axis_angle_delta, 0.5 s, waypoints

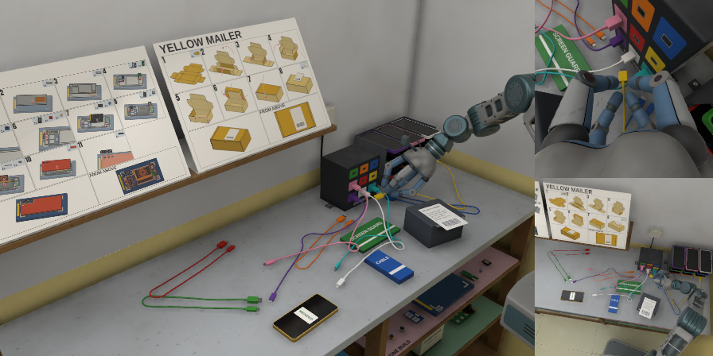R 700 24 59, 26 65 -72, 47 -73 -49, 19, tips 0 -24 157, 23 0 157, 0 14 156, -15 0 156. Base. Camera -368 1014 854, 78 -41 -47, -47 -88 -1

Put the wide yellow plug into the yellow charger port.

position: 0.1 0.0 0.1; gripper: 0.8; thumb: 0.0 -0.6 0.0; index: 0.7 0.0 0.0; middle: 0.0 -1.0 -0.3; ring: 1.1 0.0 -0.3
base: 0.0 0.0 0.1
